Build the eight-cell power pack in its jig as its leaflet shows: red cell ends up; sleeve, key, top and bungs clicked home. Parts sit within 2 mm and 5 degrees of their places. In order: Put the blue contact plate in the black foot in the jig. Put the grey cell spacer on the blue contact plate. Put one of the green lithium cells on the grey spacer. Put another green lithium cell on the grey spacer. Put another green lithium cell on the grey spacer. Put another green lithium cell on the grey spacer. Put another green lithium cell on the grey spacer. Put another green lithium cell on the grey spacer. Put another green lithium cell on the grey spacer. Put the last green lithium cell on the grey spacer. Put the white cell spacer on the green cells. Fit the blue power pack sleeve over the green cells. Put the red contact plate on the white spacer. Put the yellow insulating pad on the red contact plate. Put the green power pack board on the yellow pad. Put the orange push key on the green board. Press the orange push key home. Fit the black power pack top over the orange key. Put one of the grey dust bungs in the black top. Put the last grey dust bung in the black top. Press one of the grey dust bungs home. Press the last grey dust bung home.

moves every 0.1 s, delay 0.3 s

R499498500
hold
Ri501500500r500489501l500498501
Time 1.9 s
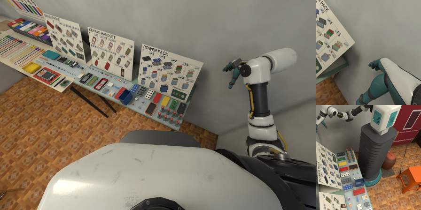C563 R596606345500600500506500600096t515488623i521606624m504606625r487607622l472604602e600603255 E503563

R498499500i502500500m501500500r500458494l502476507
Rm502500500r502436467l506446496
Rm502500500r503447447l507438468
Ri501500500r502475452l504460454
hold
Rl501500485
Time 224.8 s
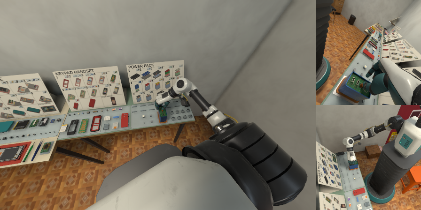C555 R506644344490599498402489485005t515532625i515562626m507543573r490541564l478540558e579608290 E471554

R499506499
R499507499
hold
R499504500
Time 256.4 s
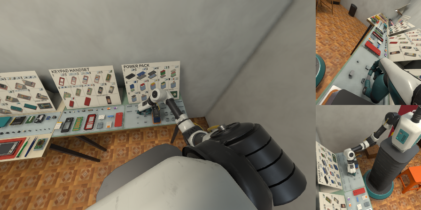C555 R478663345500600500400500492004t518532606i518560607m507543566r491540559l479540553e546622287 E471554

R545480485515499506500
R545488484516499506500r500501499
R535496487513499505500
R522499490509499503500
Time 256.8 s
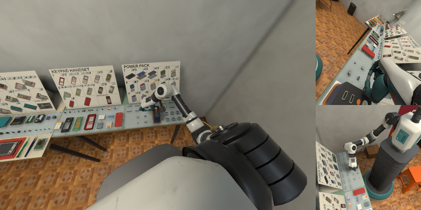C555 R486649343497599511400497492005t518532606i518560607m507545564r490541558l478541552e557620286 E471554

R510500495
hold
hold
R500500499500500500500
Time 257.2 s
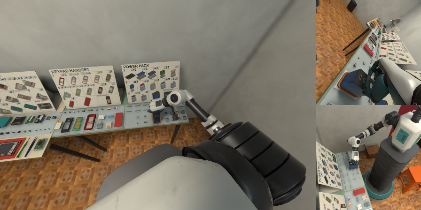C555 R498647339490596526401493490005t518532606i518560607m507545564r490542558l478541552e580613279 E471554

hold
hold
R500501500498500502500
R500504500496499503500
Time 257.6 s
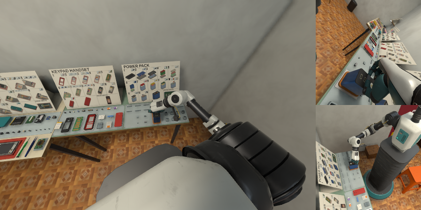C555 R498647339490596526401493490005t518532606i518560607m507545564r490542558l478541552e582612279 E471554

R500504500496499503500
R500502499
R501500498
R501500496
